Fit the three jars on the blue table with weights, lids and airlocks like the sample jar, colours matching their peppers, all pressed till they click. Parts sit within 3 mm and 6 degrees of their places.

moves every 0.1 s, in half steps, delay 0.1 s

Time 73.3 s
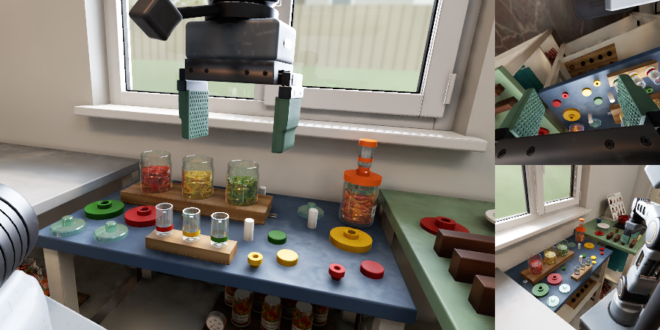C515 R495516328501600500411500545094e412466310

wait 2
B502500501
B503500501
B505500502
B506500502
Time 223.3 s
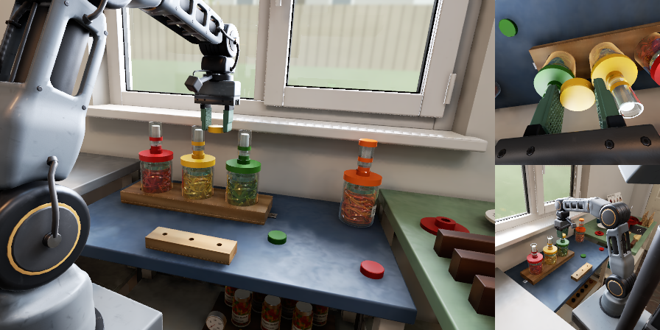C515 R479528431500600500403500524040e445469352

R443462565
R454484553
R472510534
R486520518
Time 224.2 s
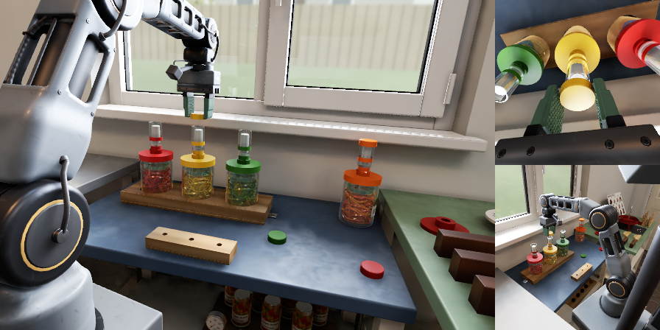C515 R467524445500600500403500524040e444474363

R500528497
R500530500
R500524500
R500520500
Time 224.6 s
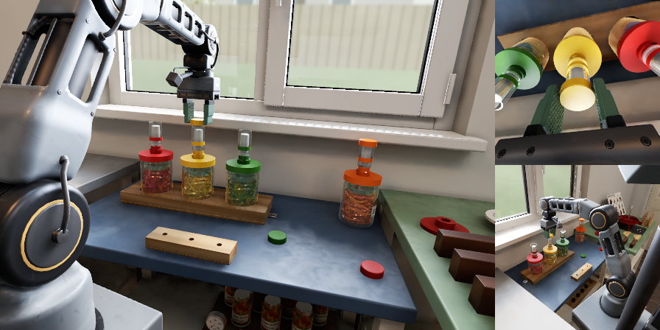C515 R467528444500600500403500524040e444474363

R500520500
R501522501
R500528500
R500530500
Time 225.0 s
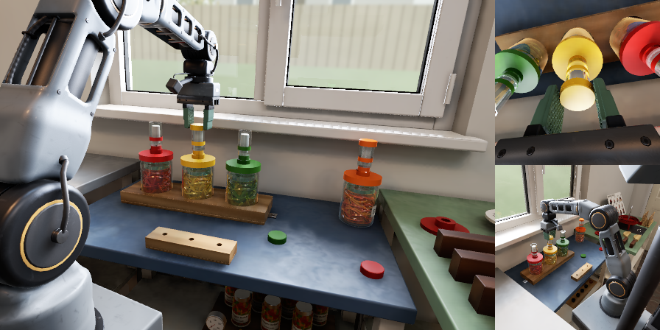C515 R467531444500600501403500524040e444474363

hold
hold
R501514501497500500510
R501502501
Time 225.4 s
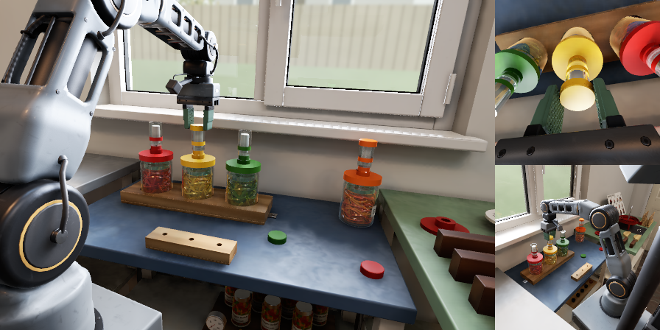C515 R467531444500600501403500524040e444474363

R500498500
hold
hold
hold
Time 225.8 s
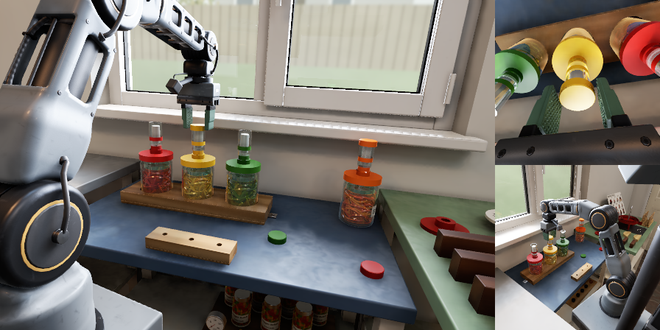C515 R467531444500600500403500524047e444474363

hold
R500496500
R500478500
R503460497500500500508
R512454481
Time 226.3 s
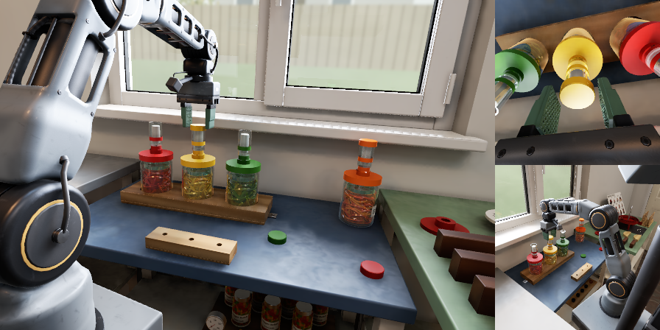C515 R467529444500600500403500524050e444474363

R523464463
R535492438
R544522421
R552546414
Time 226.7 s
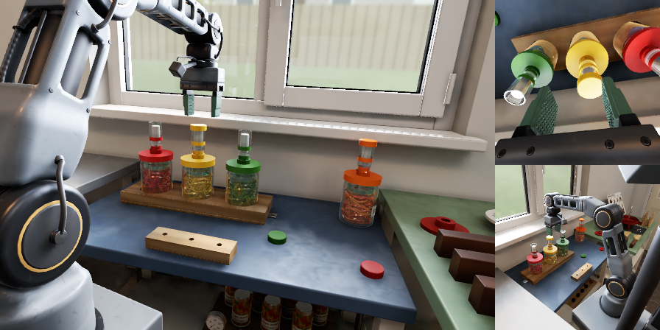C515 R471523437500600500403500524058e444471357

R555556417
R558560425
R564560431
R572560439
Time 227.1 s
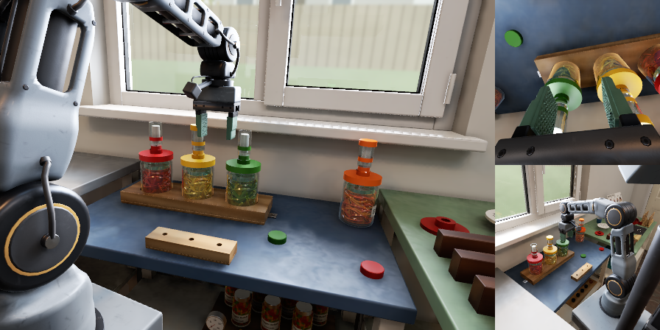C515 R483533420500600500403500524058e444467346

R579560447
R584560456500500500500
R587562461
R585568468
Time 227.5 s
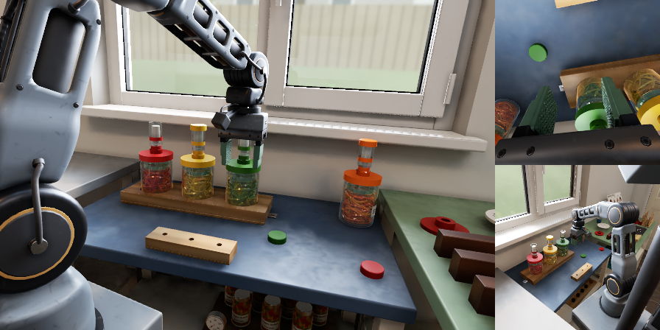C515 R499546408500600500403500524058e449468346

R578574472
R565586479
R549592485
R529580493
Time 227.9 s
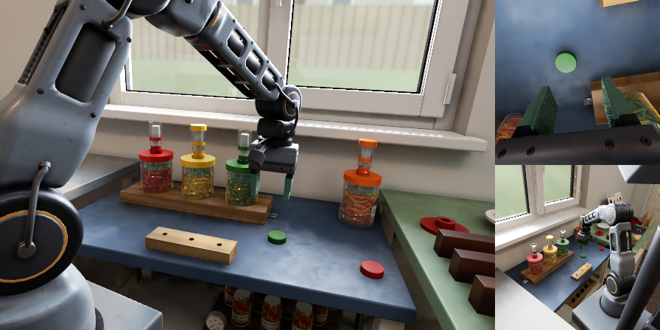C515 R515562402500600500403500524058e459472351

R513560496
R504532499
R501512501500500500500
hold
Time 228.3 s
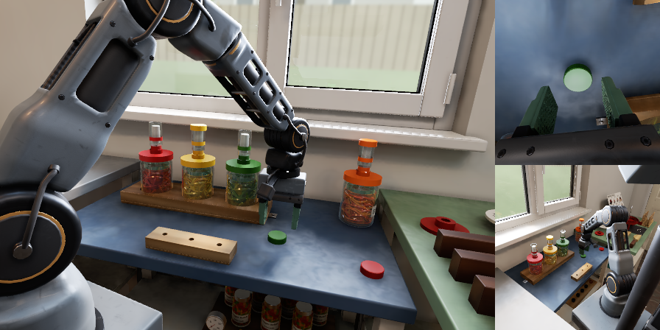C515 R519575401500600500403500524058e466477355

hold
R500510500500500500494
R500522500
R500536500
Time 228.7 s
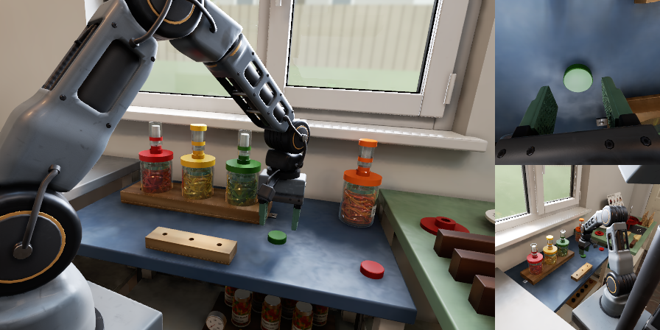C515 R519575401500600500403500524058e466477355

R499538501
R499534501
R500522500
hold
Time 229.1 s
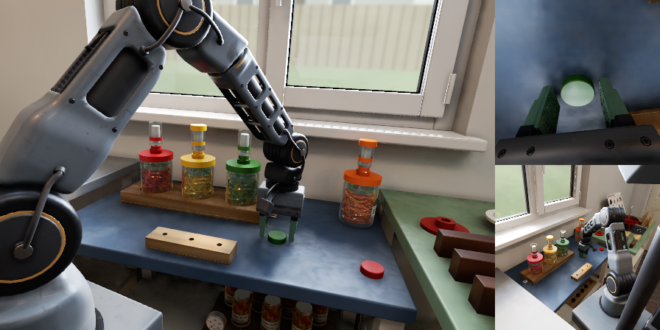C515 R519583401500600500403500524052e469480358

R500502500
R500500500500500500477
hold
hold
hold
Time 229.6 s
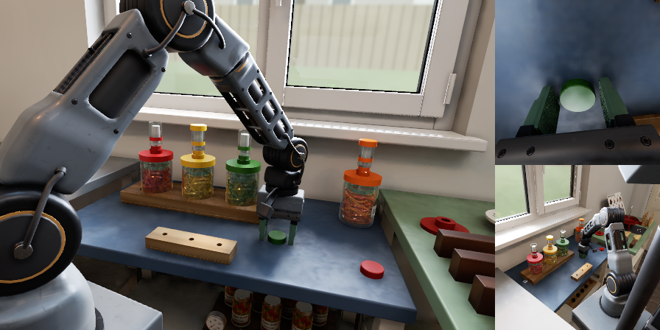C515 R519584401500600500403500524052e469480358

hold
hold
R500496500
R500478500
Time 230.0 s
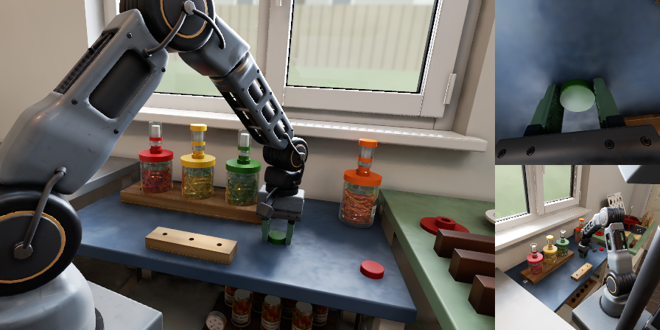C515 R519584401500600500403500524040e469480358

R500456500
R500428500
R500406500
R500392500
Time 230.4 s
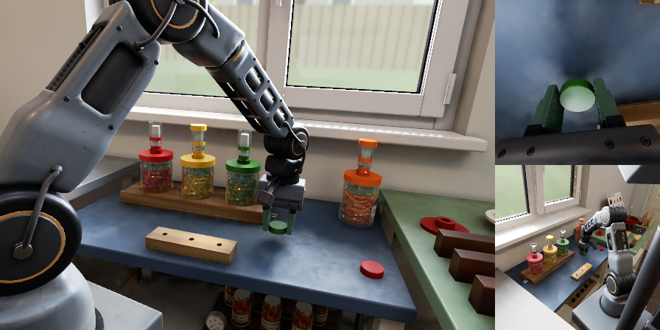C515 R519576401500600500403500524040e466477355

R499390501
R495392507
R492394515
R485400530
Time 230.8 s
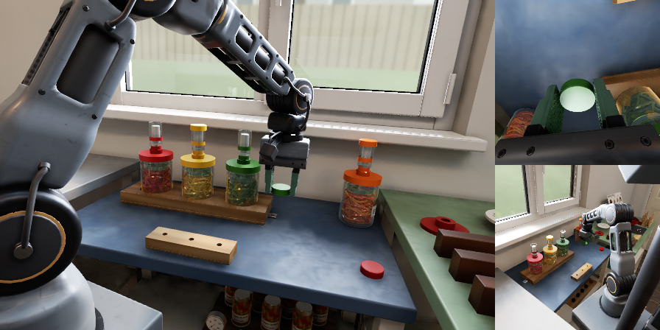C515 R518556401500600500403500524040e459472349

R474408546
R465420562
R459434573
R453450581500500500500
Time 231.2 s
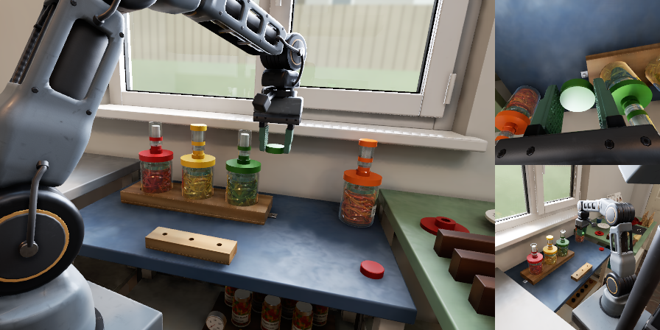C515 R514535408500600500403500524040e455471349

R449460587
R449466587
R454474580
R465494559
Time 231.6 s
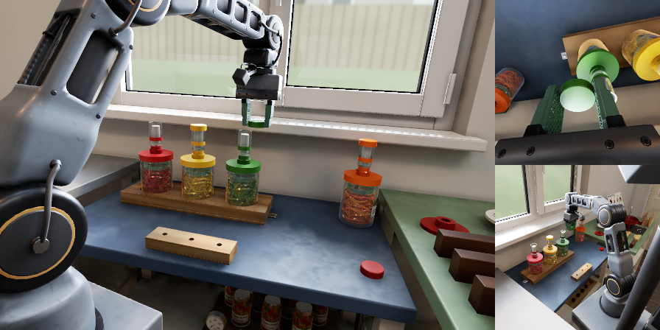C515 R503524428500600500403500524040e455474358

R478510539
R491512517
hold
R500500500
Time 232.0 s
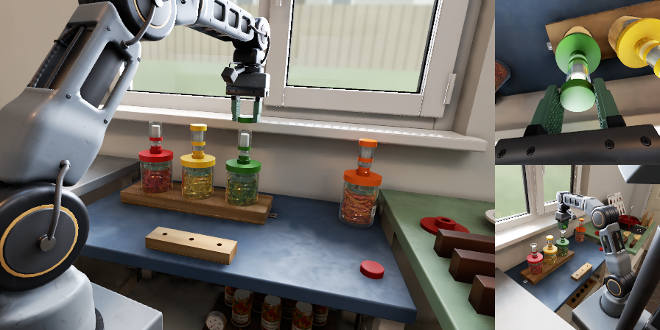C515 R498524437500600500403500524040e455477364

hold
R500502500
R499514499
R499528499
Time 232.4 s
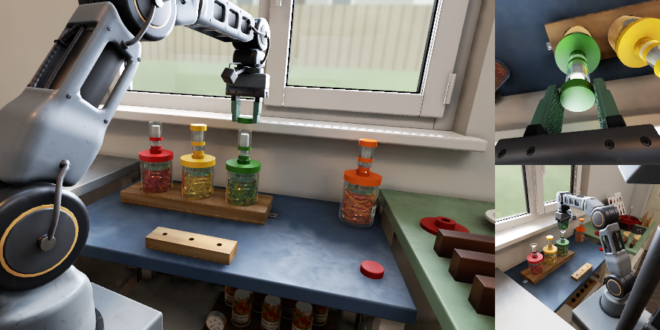C515 R498524437500600500403500524040e455477364

R500532500
R500526500
R500520500
R500520500
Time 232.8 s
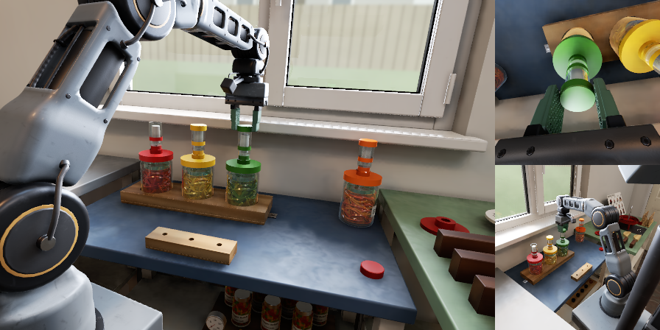C515 R497530437500600500403500524040e455477363

R500524500
R501530499
R500530500
hold
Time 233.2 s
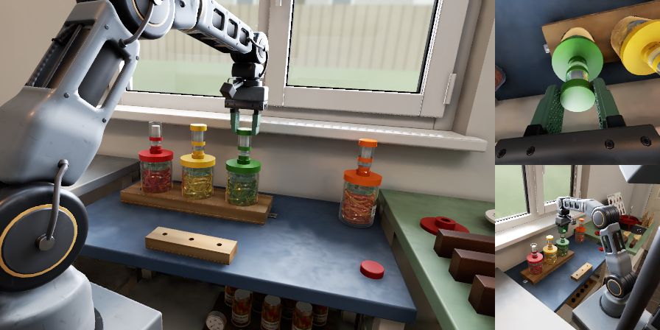C515 R497531437500600501403500524040e455476363

hold
R500516500496500501510
R500502500
R500500500
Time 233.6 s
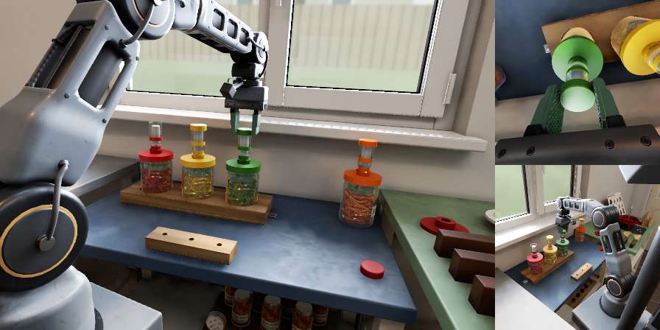C515 R497531437500600500403500524040e455476363

hold
hold
R501494499
R501476499
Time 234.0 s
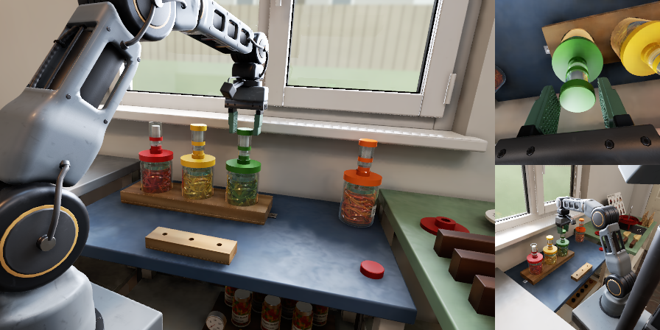C515 R497531437500600500403500524050e455477364

R504456496500500500508
R518452484
R535464468
R555492447
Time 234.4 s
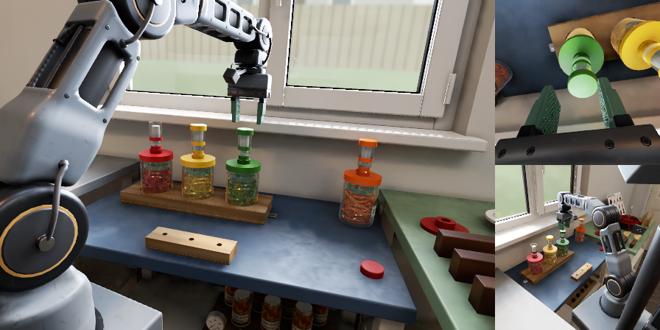C515 R500523435500600500403500524050e455476363

R568520432
R574540427
R575550428
R572552428
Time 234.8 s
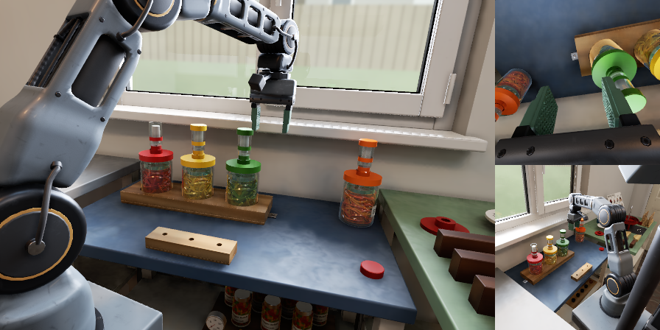C515 R514528421500600500403500524058e458475357

R574554427500500500500
R574554427
R574554430
R572554431
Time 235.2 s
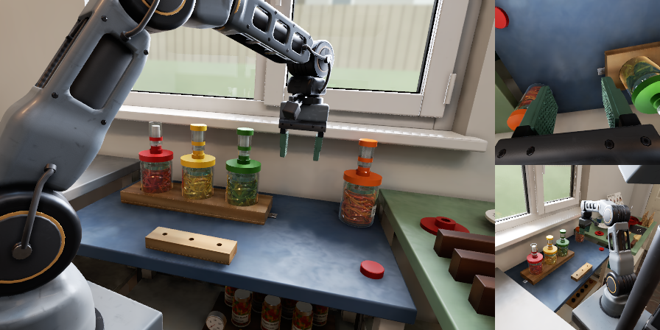C515 R529539406500600500403500524058e464475353

R572554428
R572554428
R572554428
R572558431
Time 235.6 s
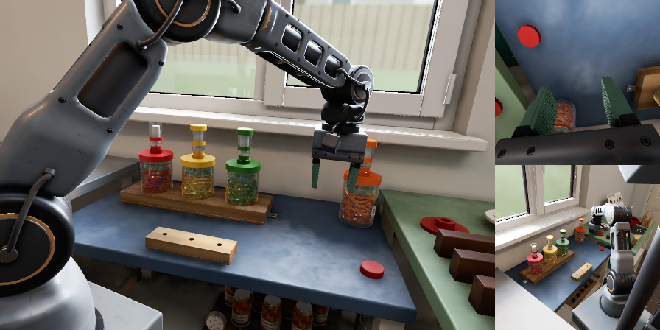C515 R545551390500600500403500524058e472478350

R569562434
R561572442
R550580451
R531574469
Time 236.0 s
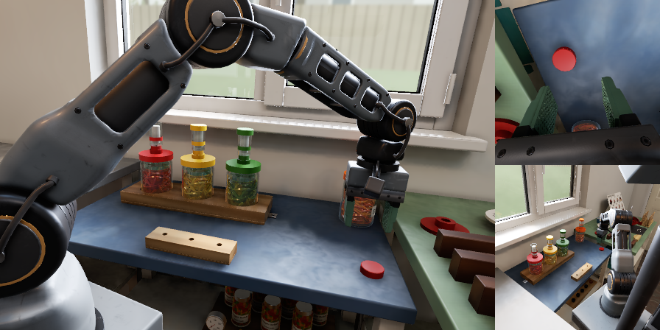C515 R558565377500600500403500524058e483485348

R516558485
R504532496
R501512499
hold
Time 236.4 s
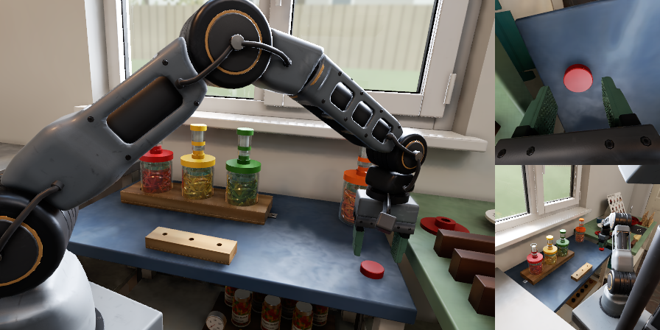C515 R561575374500600500403500524058e489490347

hold
R500512500500500500494
R499524501
R499534501
R500538500
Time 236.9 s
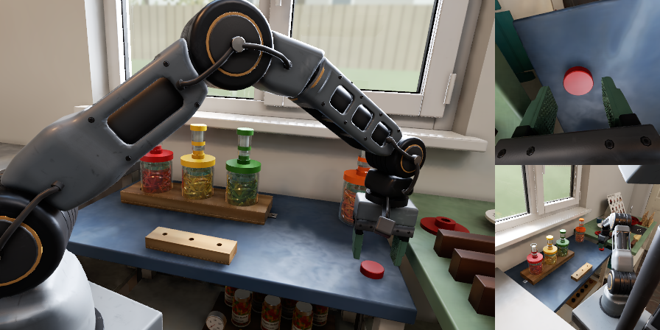C515 R561577374500600500403500524055e489491347

R500532500
R500522500
R500510500
R500504500
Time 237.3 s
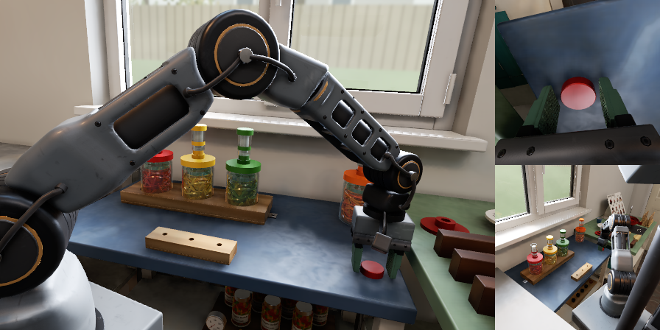C515 R561584374500600499403500524052e491494348

hold
R500500500500500500477
hold
hold
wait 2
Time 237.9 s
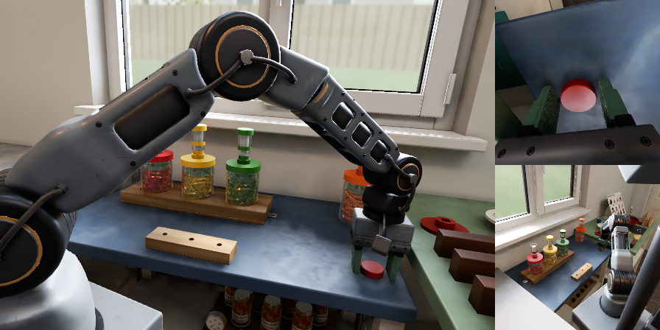C515 R561584374500600500403500524049e491494348

hold
hold
hold
R499488501
R494466503
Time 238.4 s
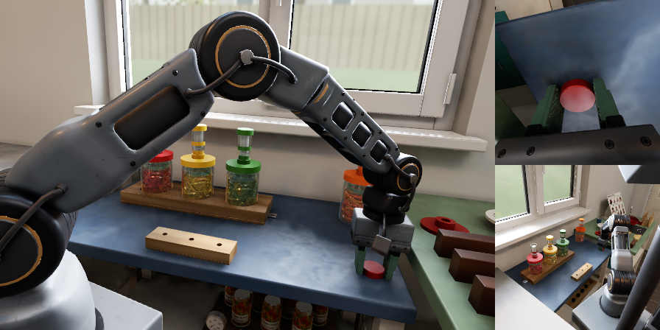C515 R561584374500600500403500524040e491494348

R478440509
R454424518
R431424528
R415434535
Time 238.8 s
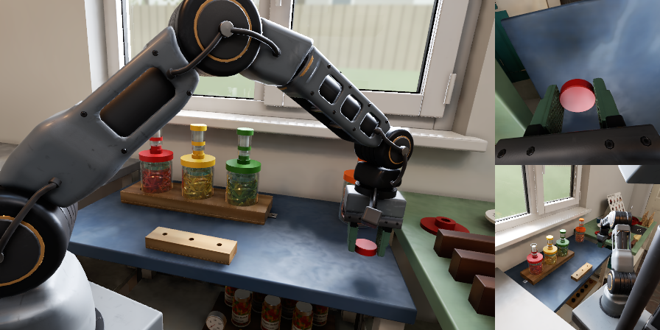C515 R555571377501600500403501524040e485487348

R405446538
R399454541
R396458541
R396460541
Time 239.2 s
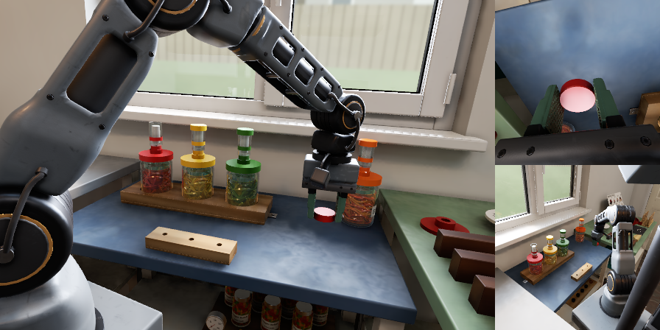C515 R535560385501600500403501524040e470476347

R398460542
R398460542
R399460544
R398460545
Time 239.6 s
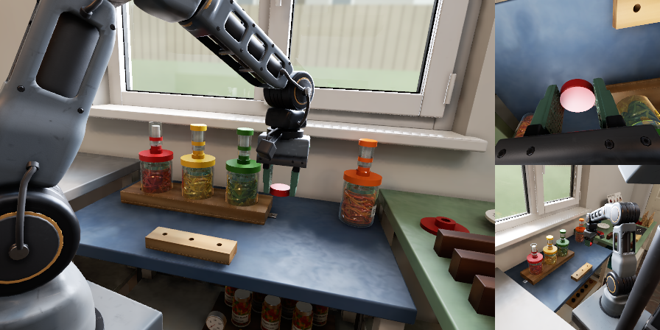C515 R514552394501600500403501524040e455469344

R400460548
R403458554
R405458560
R408458563
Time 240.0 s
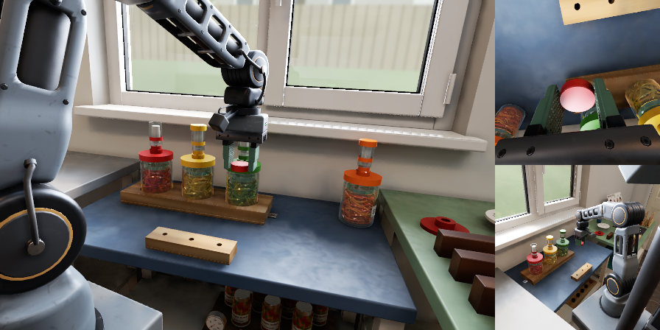C515 R493543404500600500403500524040e445466341

R412460567
R413460571
R416460574
R417458576
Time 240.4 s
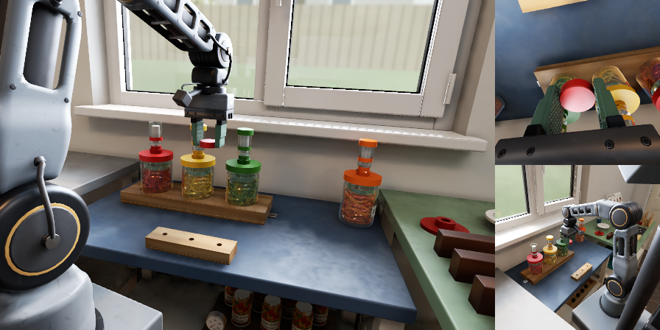C515 R475535418500600500403500524040e441466342

R417458576
R416460577
R417460576
R417462576
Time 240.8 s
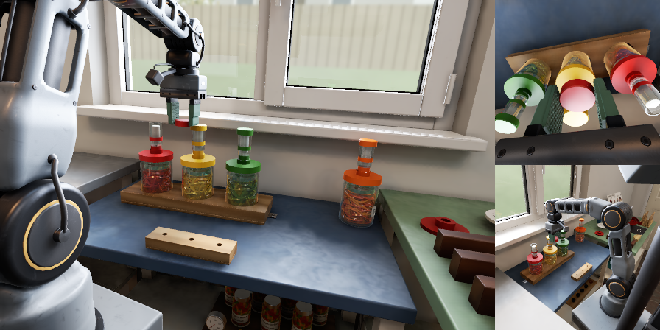C515 R458526433500600500403500524040e439468350

R416468574
R419478571501500499500
R435498559
R459520538
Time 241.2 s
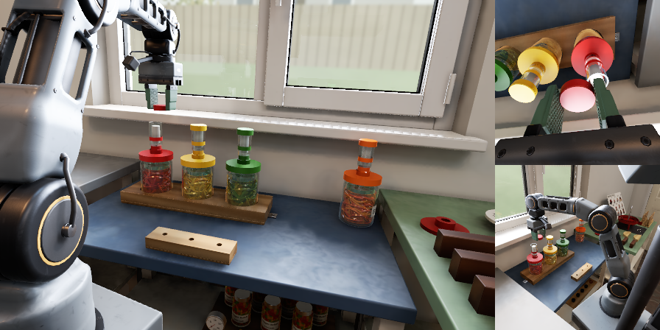C515 R441520448501600500403501524040e436473362

R479526519
R493514507
R499504501
hold
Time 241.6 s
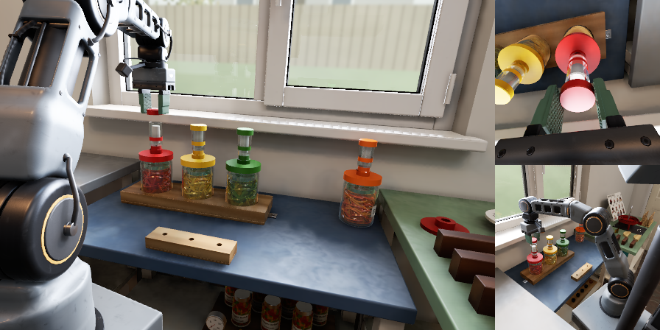C515 R437524452500600500403500524040e435475367

hold
R500516500
R500530500
R500534500
R501526499
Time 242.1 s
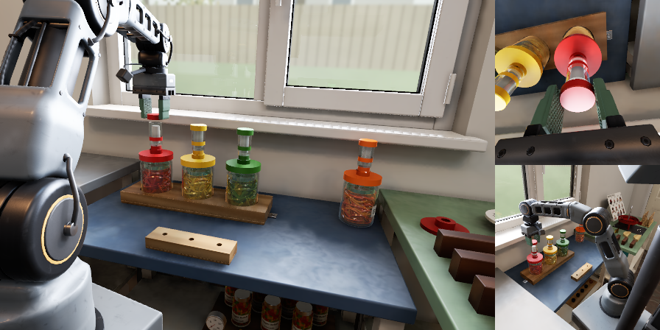C515 R437528452500600500403500524040e435475367

R501522499
R501522501
R501524501
R500532500
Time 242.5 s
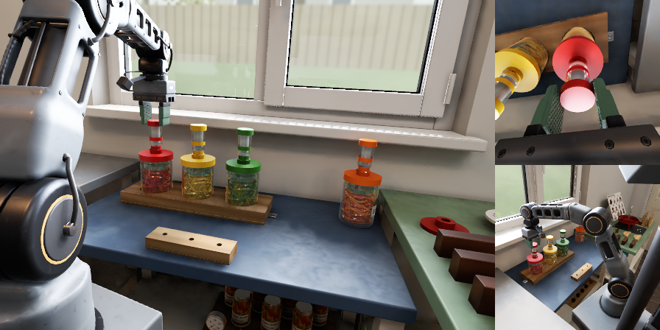C515 R437531452500600501403500524040e435475367

R501532501
hold
R501532501
hold
